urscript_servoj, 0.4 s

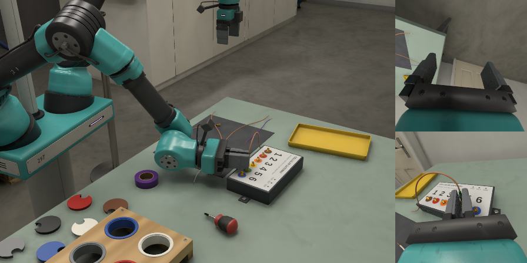R joints -8 56 100 -6 -60 163, 810 -117 68, 97 25 -3, 25 -97 0, 8. L joints 8 17 105 -24 58 5, 534 441 201, 0 0 -100, 0 100 0, 94. Camera 1147 -1067 684, -39 79 -47, 90 43 -2
servoj([-0.1394, 0.9818, 1.7485, -0.1021, -1.0495, 2.8413]) # right
rq_move(233) # right
servoj([0.1396, 0.2995, 1.8282, -0.4138, 1.0036, 0.0829]) # left
rq_move(0) # left

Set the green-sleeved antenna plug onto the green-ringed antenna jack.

servoj([-0.1381, 0.9849, 1.7513, -0.1033, -1.0555, 2.8408]) # right
rq_move(255) # right
